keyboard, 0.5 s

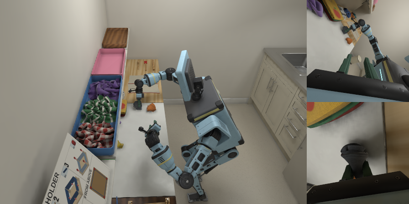R -110 1320 1615, 1 94 -35, -3 35 94, 22. L 15 1089 1127, 2 26 96, 63 -76 19, 38. Base. Camera 1348, 1 62 78, 100 -2 0

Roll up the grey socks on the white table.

R> a1 w2 k1 z5
